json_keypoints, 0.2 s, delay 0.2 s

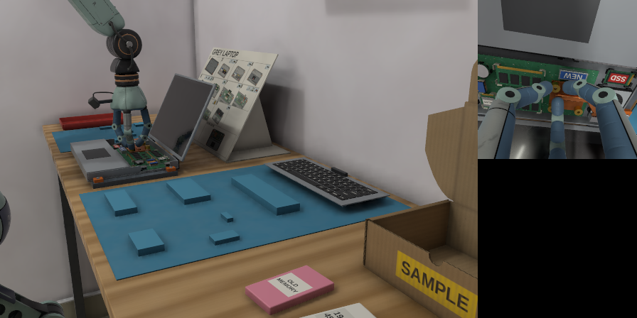R 360 17 44, 0 0 -100, 37 93 0, 17, tips 0 -16 146, 14 8 147, -14 9 146. Base. Camera 99 -1183 345, 41 87 -28, 90 -43 -2
{"arm": {"points": [359.8, 17.2, 164.1, 352.9, -0.1, 44.2, 366.5, 34.2, 44.1], "thumb": [0.0, -16.2, 146.4], "index": [14.5, 8.4, 146.5], "middle": [-14.1, 8.6, 146.5]}, "base": [0.0, 0.0, 0.000]}

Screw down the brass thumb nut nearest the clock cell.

{"arm": {"points": [358.8, 16.5, 163.1, 368.4, 0.7, 43.1, 347.8, 31.6, 43.2], "thumb": [0.0, -16.1, 146.1], "index": [14.3, 8.1, 146.5], "middle": [-13.9, 8.2, 146.3]}, "base": [0.1, -0.1, 0.000]}
